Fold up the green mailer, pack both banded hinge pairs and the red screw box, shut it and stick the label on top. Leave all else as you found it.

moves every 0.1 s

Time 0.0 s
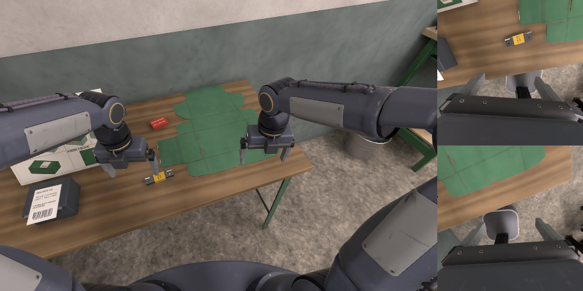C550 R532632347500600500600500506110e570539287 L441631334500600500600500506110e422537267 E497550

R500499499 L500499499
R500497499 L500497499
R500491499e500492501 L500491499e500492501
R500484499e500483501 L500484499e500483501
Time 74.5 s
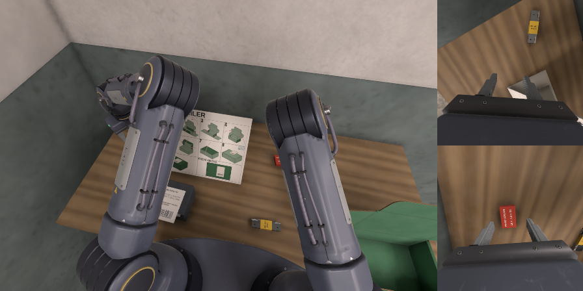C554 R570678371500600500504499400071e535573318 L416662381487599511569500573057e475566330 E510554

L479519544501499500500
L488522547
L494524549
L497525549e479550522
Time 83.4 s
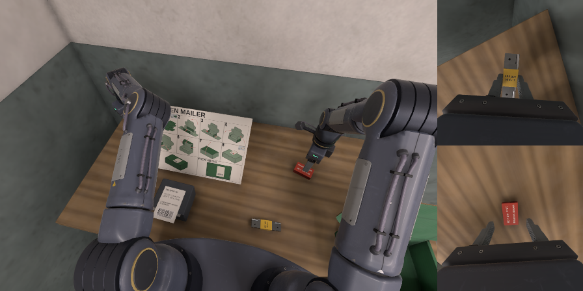C554 R586678360501600500553500585071e571561309 L406678415488599511567500574031e456597346 E510554

R500503499
R502520498
R504537497
R504541498
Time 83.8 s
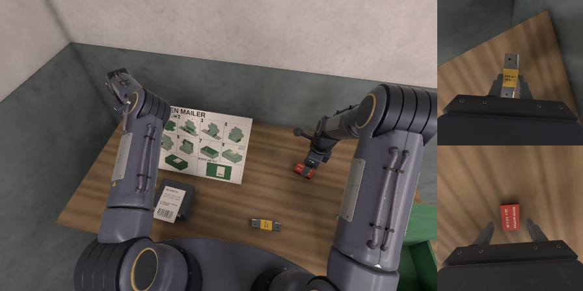C554 R587686360501600499553500585071e572566313 L406678415488599512567500574031e456597346 E510554

R502533499
R500519499
hold
R501499499501500500500
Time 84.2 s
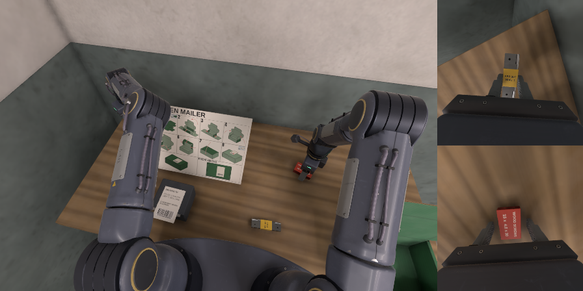C554 R587696360501600500553500585071e574572317 L406678415488599511567500574031e456597346 E510554

R501499498501500500494
hold
R500499499
hold
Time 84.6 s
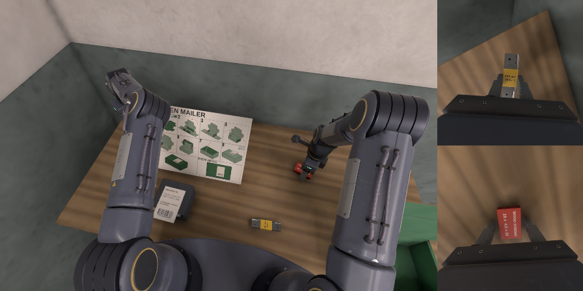C554 R587696359500600500553500585065e574572317 L406678415488599511567500574031e456597346 E510554

R500499499500500500494
hold
R500499499500500500494
hold
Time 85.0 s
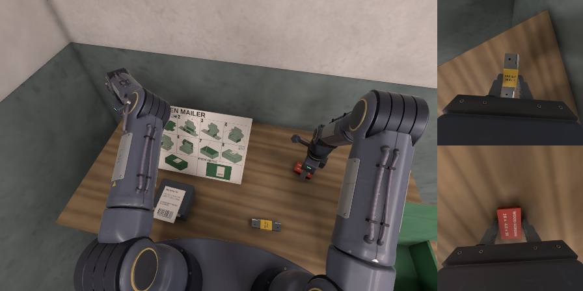C554 R587696359501600500553500585053e574572317 L406678415488599511567500574031e456597346 E510554

R500499499500500500494
hold
R500500499500500500494
hold
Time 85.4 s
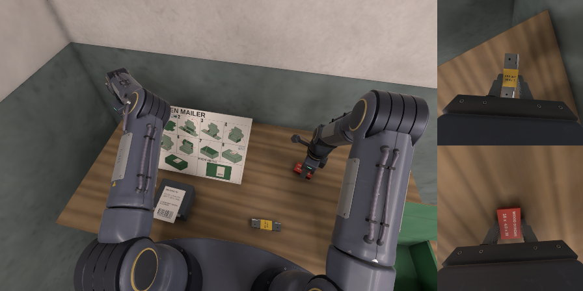C554 R587696359501600500553500585044e574572317 L406678415488599511567500574031e456597346 E510554

R500500499500500500494
hold
R501497499500500500494
R501486499
R500472499
R500460499e494476485
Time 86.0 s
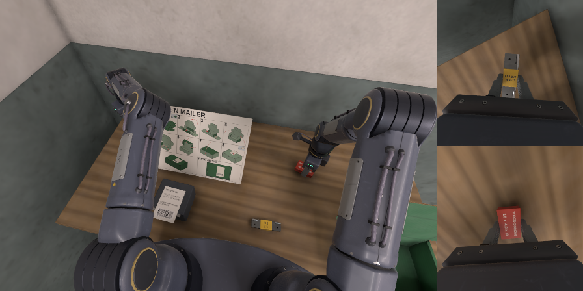C554 R587690359501600500553500585044e573568314 L406678415488599511567500574031e455597346 E510554

R500457499e493476484
R500470499
hold
R500499499
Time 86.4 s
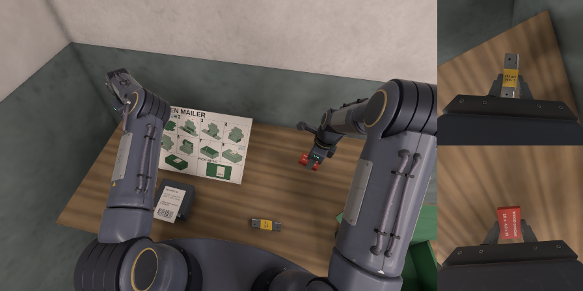C554 R587678359501600500553500585044e572561309 L406678415488599512567500574031e456597346 E510554

hold
R502497499500502501500 L501497495500501501500
R511488497500510500500 L508490478499509500500
R521478496500519500500 L516482458497517499500
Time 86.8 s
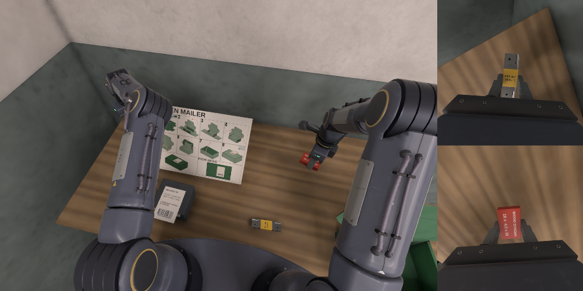C554 R589676359500600500559500581044e572560308 L407677411488599511571500570031e459593345 E510554

R526472494501524500500 L521478447496521499500
R528471494501527500500 L523477444496522499500
R527471495500527500500 L525477444496522499500e520453472
R527471495500526500500 L526477445495523499500e517457470
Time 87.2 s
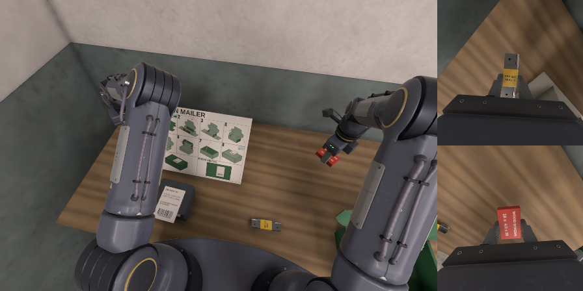C554 R600664357500600500584500554044e573555303 L416668390493599510589502545031e468571335 E510554

R527471495500526500500 L528478446495523499500e514459467
R527471494500526500500 L529479449495522498500e511462465
R527471494500526500500 L536483454495522498500e514468465
R528470494500527500500 L545488460495523499500e518474465
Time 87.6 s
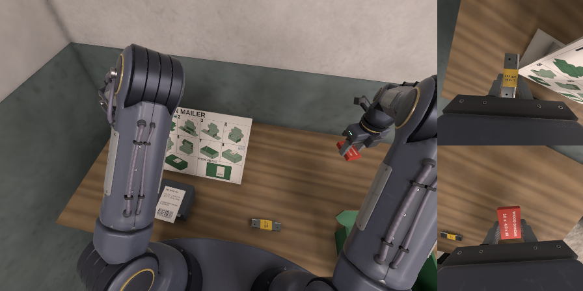C554 R612652356500600500598500517044e575552300 L430660368498600505599501513031e474554319 E510554

R527472495500526500500 L553494469496523499500e521483470
R525473495500524500500 L554498477496521499500
R516481496500516500500 L536499486497514499500
R506493498 L513499494
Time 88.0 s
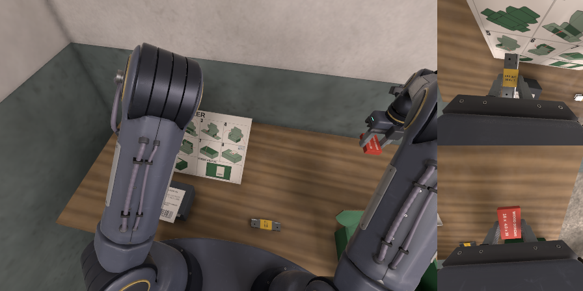C554 R621642354500600500599500484044e576551298 L450659359499600500599501484031e481548309 E510554

hold
hold
hold
L500499499
R499498499
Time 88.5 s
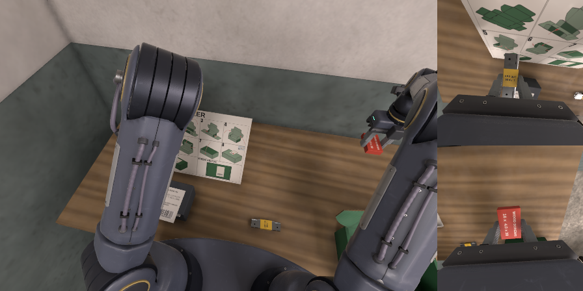C554 R622642354500600500599500484044e576551298 L450659358500600500599500484031e481548308 E510554

L499500500
hold
R499499499
hold
hold
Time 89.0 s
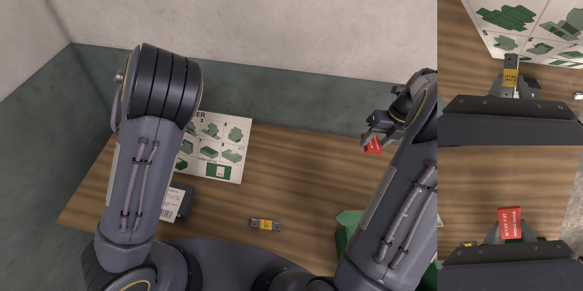C554 R622642354500600500599500484044e576551298 L450659359500600500599500484031e481548309 E510554

B499499500
B497494500
R499499498500501500500 B493487500
B489480500
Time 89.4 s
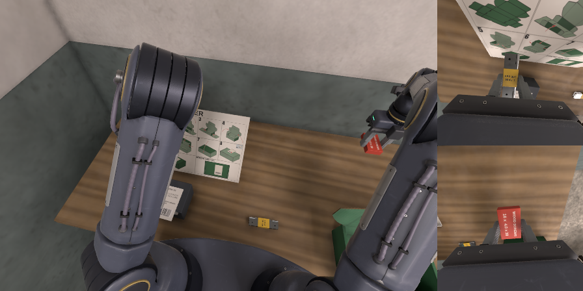C554 R622641354500600500599500483044e575551298 L450659358500600500599500484031e481548309 E510554

B485474500
B481467500
R501500499 B478461500
B475456499
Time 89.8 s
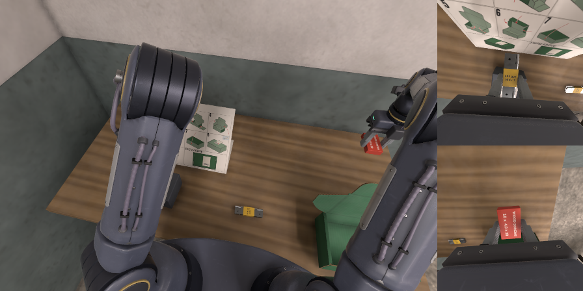C554 R622641354500600500599500483044e574551300 L450659358500600500599500484031e479548310 E510554

B472451499
B470447500
B468443500
B466441500
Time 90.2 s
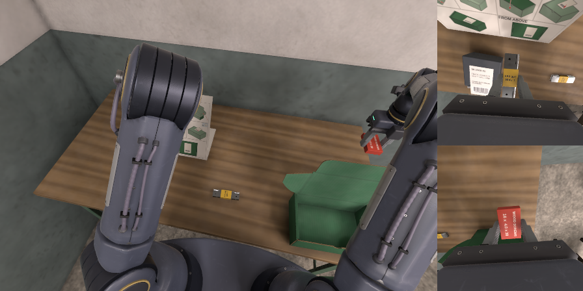C554 R622642354500600500599500483044e576551298 L450659359500600500599500484031e481548309 E510554

B464438499
B464436499
B464436500
L500499499 B464437500
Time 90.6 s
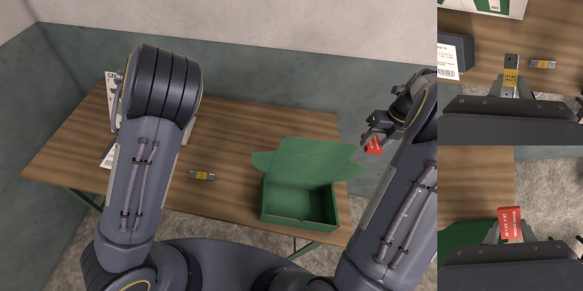C554 R621642354500600500599500483044e573551301 L450659359500600500599500484031e478548311 E510554

B465439499
B467441499
B468443500
B471448500
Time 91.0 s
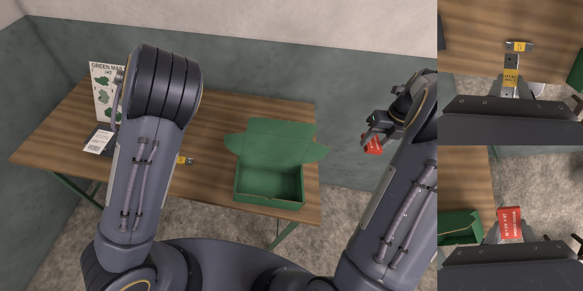C554 R622642354500600500599500483044e573551301 L450659359500600500599500484031e478548311 E510554

B472451500
B476458500
B478462500
B482469499
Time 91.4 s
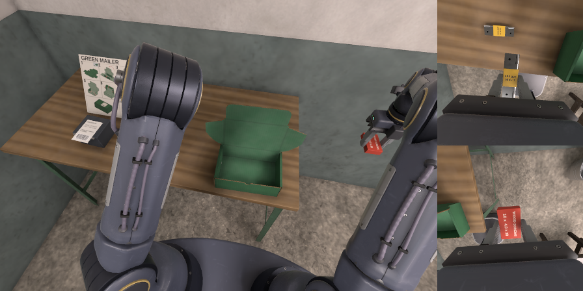C554 R621642354500600500599500483044e574551300 L450659359500600500599500484031e479548311 E510554

B486475500
B490482500
B494489500
hold
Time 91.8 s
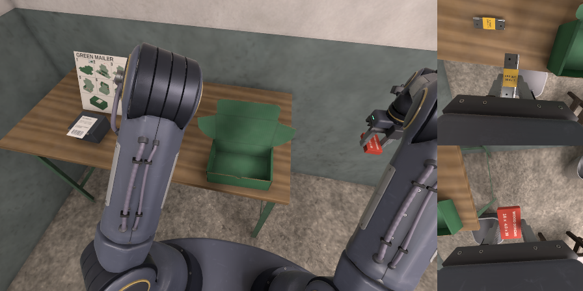C554 R621642354500600500599500483044e575551299 L450659359500600500599500484031e480548310 E510554

hold
hold
hold
hold
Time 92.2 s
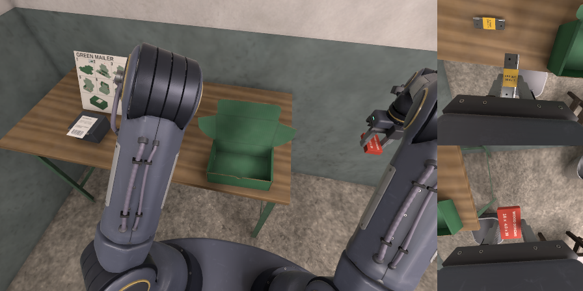C554 R622642354500600500599500483044e576551298 L450659359500600500599500484031e481548309 E510554

L527501499509500491500
L554503500518500483500
L564503500520500481500e466480483
R499499499 L565503500518500482500e462488493
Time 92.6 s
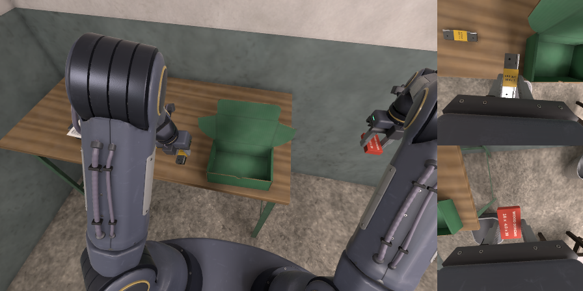C554 R622642354500600500599500483044e576551299 L472661359521595522597483482031e472542303 E510554

L557503500513499486500e467495502
L552502499510499489500e471501508
L550501499508500492500e479505513
L554502499505500495500e499508514
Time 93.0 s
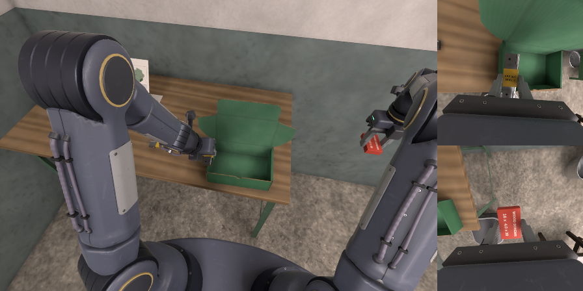C554 R622642354500600500599500483044e576551299 L495662360534587536594472479031e460541305 E510554

L555503499e519509511
L544503499500500500500e531507503
L533501499499500501500e543505492
L526500499498500502500e550504484
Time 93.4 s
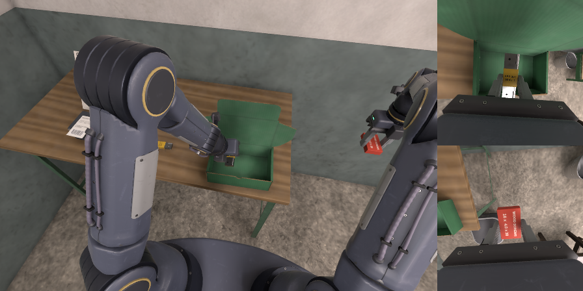C554 R622642354500600500599500483044e576551298 L512664360534587535594472479031e472544306 E510554

L526500499497500502500e553508481
L534503500495500504500e568518472
L544505500493500507500
L545515501490499511500
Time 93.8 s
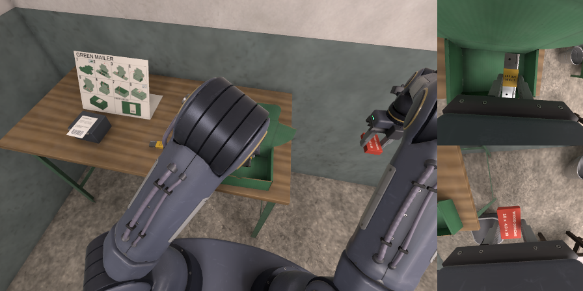C554 R621642354500600500599500483044e576551298 L526665360528592528595477480031e501551294 E510554

L533531503488499512500
L519543503490499510500
L511545503495499505500e524541516
L507540501e513530515
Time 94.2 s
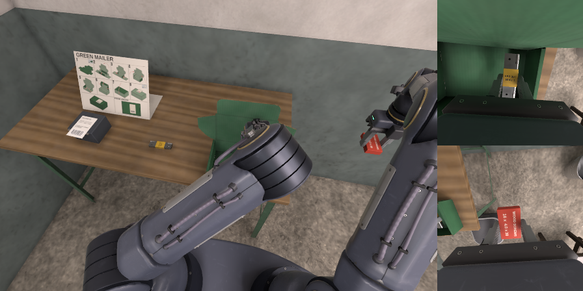C554 R621642354500600500599500483044e575551298 L537684362514598515598489484031e520571295 E510554

L503534499e506522515
L500525499e503516512
L499516499e502511508
L499507499500500499513e501506505
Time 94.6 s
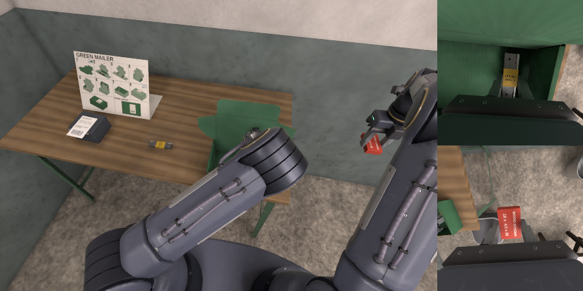C554 R621642354500600500599500483044e575551298 L537694362514598516598488484031e522578300 E510554

Le500503503
L498499500500500500500
hold
hold
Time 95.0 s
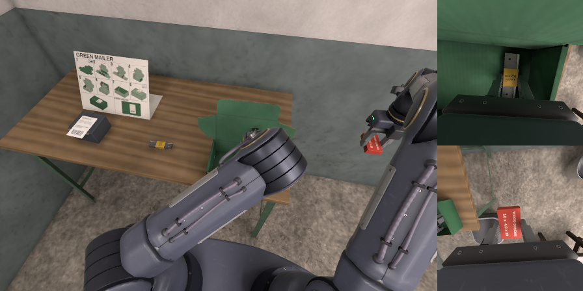C554 R621642354500600500599500483044e575551298 L537694362514598515598488484040e522579300 E510554

hold
hold
hold
R486502500
R464508501
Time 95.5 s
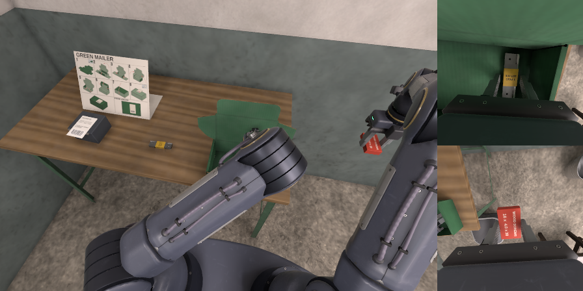C554 R619642354500600500599500483044e574551298 L537694362514598515598488484044e521579300 E510554

R447512503 L499499499
R441514503
R442515502 L499488498
R443514502e472498503 L499469497
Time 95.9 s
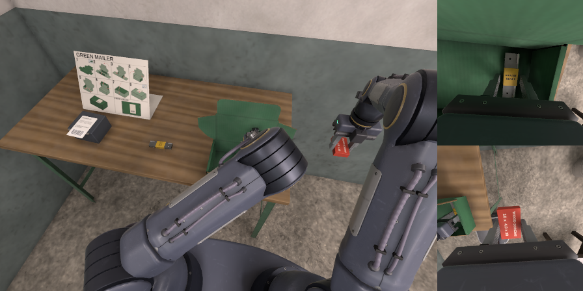C554 R597649355500600500599500483044e564548297 L537692362514598515598488484044e521578299 E510554

R444513502500499500500e471500504 L499457497506500499500
R443513503e472501504 L499456497517500497500
R442515503e472503505 L489460498522500496513
R443515503e471505505 L472464502519500497500
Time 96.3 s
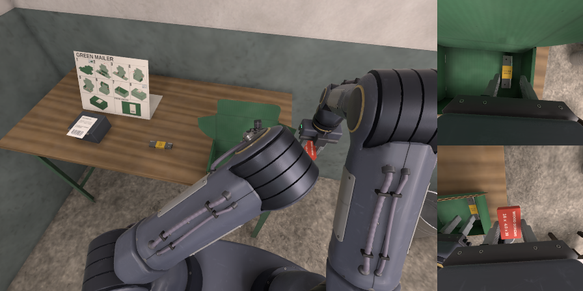C554 R576654357500600500599500484044e552548299 L537677361517594530598488482044e517563288 E510554

R442515504e470507505 L455475507514503500500
R442514505e469508505 L445490509509510504500
R444513505e469509505 L442498511505516508500
R443511506e469511504 L441498513503522511500
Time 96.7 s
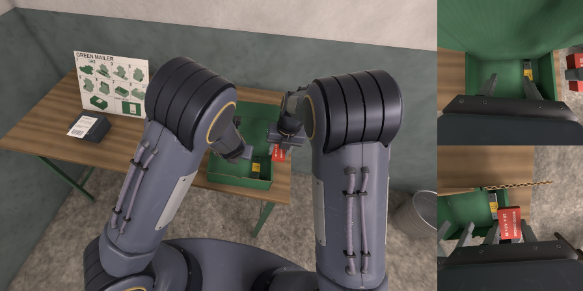C554 R549662359500600500599500484044e539551300 L515669364519587545595496468057e488548304 E510554

R455507504e475509503 L453499509501519510500
R479502501 L478500503500510505500
hold
L501500499
